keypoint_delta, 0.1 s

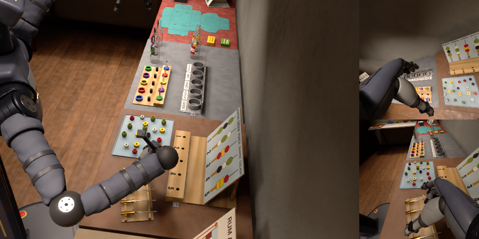R -64 930 892, -61 77 17, 35 8 93, 72, tips 15 -12 123, 16 105 124, 6 43 75, -10 40 66, -22 39 60. L -121 524 1229, 0 100 0, -94 0 -33, 96, tips 15 12 123, 21 -106 124, 4 -106 125, -13 -107 122, -28 -104 102. Base. Camera 1977, 6 64 77, 100 -9 0

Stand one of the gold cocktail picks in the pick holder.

R483525552518506468480500478t500500500i500500500m500500500r500500500l500500500 L500500500 B500500500
